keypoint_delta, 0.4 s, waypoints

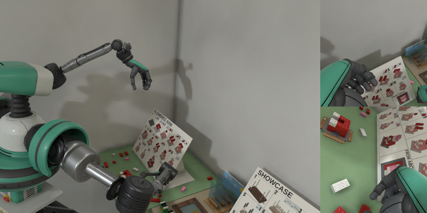R 22 840 980, -1 100 3, -16 -3 99, 10, tips 15 29 124, 15 65 125, 6 44 74, -10 40 66, -21 39 59. L -79 379 1146, 5 94 -35, -91 -10 -40, 45, tips 15 -17 124, 21 -77 125, 4 -77 125, -13 -77 122, -28 -80 109. Base. Camera 878, 1 38 92, 100 -3 0

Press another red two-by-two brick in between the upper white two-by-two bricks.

R503519500500500501499500501t500500500i501500500m499500500r499500500l500500500 L500500500496500498504501502t500500500i500500500m500500500l500500500 B500500500
